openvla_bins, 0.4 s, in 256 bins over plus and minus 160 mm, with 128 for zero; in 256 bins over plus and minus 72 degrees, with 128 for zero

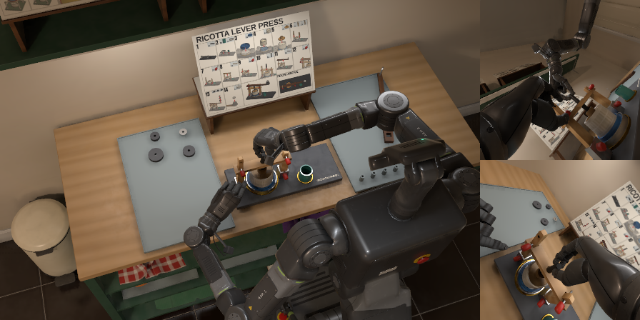R 79 -17 1776, -1 50 86, -74 -58 33, 7, tips 16 35 125, 24 57 126, 6 57 125, -10 43 56, -22 42 51. L 2 89 1744, 38 -55 75, -48 57 66, 16, tips 15 -25 124, 15 -69 126, 7 -44 74, -10 -40 66, -22 -39 59. Base. Camera 1708, 1 -51 -86

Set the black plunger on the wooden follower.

128 132 134 128 128 128 0 128 128 128 128 128 128 128 128 128 128 128 128 128 128 128 128 128 128 128 128 128 41 128 128 128 128 128 128 128 128 128 128 128 128 128 128 128 128 128 128
